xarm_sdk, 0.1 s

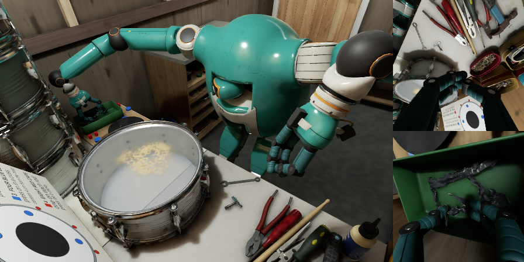R 410 -615 788, -31 3 -95, 94 -10 -31, 41, tips 0 -30 145, 12 29 146, -12 28 146. L 410 291 1028, 31 -26 -91, 74 67 6, 0, tips 0 -1 139, 12 7 141, -12 1 145. Base. Camera 718 377 1378, -55 -54 -64, -65 75 -7
right.set_servo_cartesian([410.1, -615.3, 787.8, -161.8, -0.1, 83.8])
right.set_gripper_position(275)
right.move_thumb(0.0, -29.6, 145.0)
right.move_index(11.5, 28.6, 146.4)
right.move_middle(-11.5, 28.0, 146.1)
left.set_servo_cartesian([410.4, 290.6, 1028.2, 176.1, 23.6, 130.7])
left.set_gripper_position(0)
left.move_thumb(0.0, -0.7, 139.3)
left.move_index(11.5, 7.3, 140.7)
left.move_middle(-11.5, 0.5, 145.3)
base.move(0.0, 0.0, 0.0)

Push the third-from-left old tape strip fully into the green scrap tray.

right.set_servo_cartesian([407.7, -615.4, 784.5, -161.4, 0.0, 84.1])
right.set_gripper_position(292)
right.move_thumb(0.0, -31.2, 145.0)
right.move_index(11.5, 29.9, 147.1)
right.move_middle(-11.5, 31.8, 147.5)
left.set_servo_cartesian([410.5, 290.3, 1028.5, 176.1, 23.6, 130.7])
left.move_thumb(0.0, 6.9, 142.3)
left.move_index(11.5, -5.8, 147.3)
left.move_middle(-11.5, -6.8, 148.3)
base.move(0.0, 0.1, 0.0)
